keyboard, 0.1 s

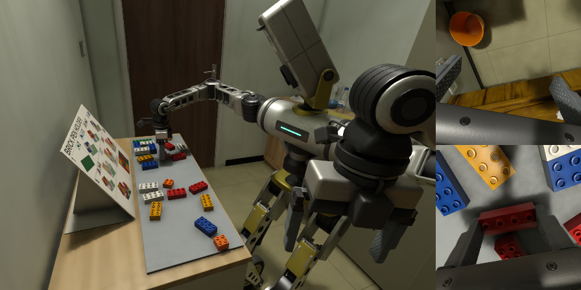R -216 491 905, 0 100 0, -25 0 97, 62. L 177 256 228, 0 100 0, 100 0 -10, 110. Base. Camera 1331, 3 43 90, 100 -6 0

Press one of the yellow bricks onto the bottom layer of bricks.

R> f3 x10
